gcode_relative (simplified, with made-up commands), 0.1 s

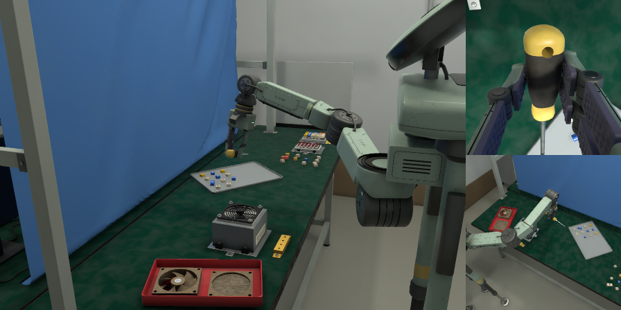R 738 -386 238, 20 12 -97, 98 -11 19, 31. Base. Camera 240 1002 712, 32 -89 -31, -94 -34 -2

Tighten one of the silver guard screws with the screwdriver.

G91 G1 X-3.7 Y13.8 Z14.4 A6.3 B-3.1 C-3.0 S0.0
